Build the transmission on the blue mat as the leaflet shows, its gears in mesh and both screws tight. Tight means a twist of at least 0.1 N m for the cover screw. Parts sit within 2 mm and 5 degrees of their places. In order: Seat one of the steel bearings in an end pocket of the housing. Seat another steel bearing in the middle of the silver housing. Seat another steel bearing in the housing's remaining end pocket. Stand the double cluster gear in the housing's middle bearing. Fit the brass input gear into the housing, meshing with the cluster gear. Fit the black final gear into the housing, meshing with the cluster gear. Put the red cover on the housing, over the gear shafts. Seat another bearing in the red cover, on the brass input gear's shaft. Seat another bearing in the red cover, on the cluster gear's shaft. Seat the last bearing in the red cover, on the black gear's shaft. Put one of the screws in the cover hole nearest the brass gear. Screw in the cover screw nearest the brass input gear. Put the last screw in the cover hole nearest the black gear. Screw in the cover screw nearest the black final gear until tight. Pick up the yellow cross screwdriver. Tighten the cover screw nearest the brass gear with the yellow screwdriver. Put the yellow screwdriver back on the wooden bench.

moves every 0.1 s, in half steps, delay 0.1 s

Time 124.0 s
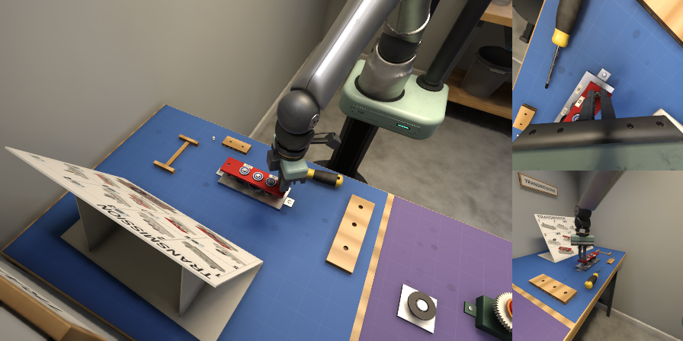C552 R527647356500600500512500401009e577536410

R498504500500608500500
R500504500500600500500
R500504500500564500500
hold
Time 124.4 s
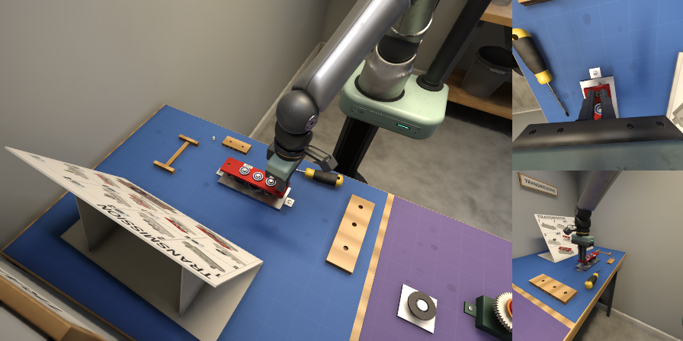C552 R527647356500600500447500415009e582537405

hold
hold
R500500500500500500500
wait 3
R500500500500500500510
R500500500500500500508
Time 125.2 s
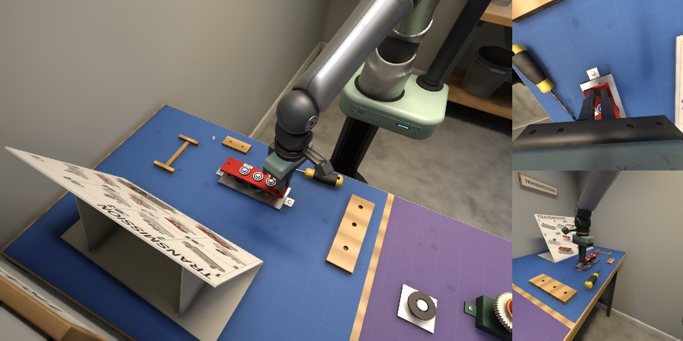C552 R527647356500600500432500426009e583537405

hold
hold
R500494500500502500500
R498478502500504500500
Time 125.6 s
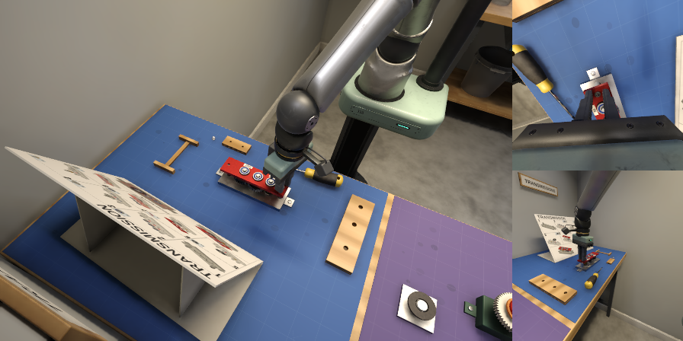C552 R527647356500600500433500426017e583537405

R489464511500506500507
R470460532500512500500
R449468552500518498500
R437486565500524498500
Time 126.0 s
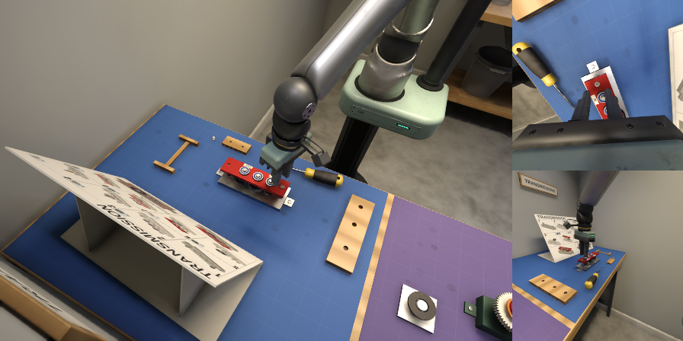C552 R524641359500600500428500430024e584535408

R433502568500526498500
R433510572500526498500
R433516572500524498500
R433520570500524498500
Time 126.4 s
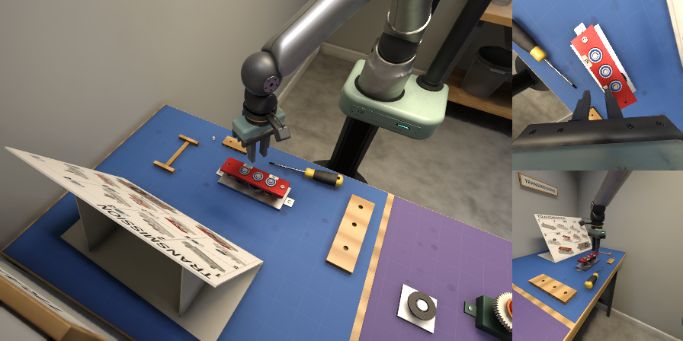C552 R509640374502600500416501445024e577535412

R433522570500524498500
R435528570502524498500
R437530567502524498500
R442530561500522500500
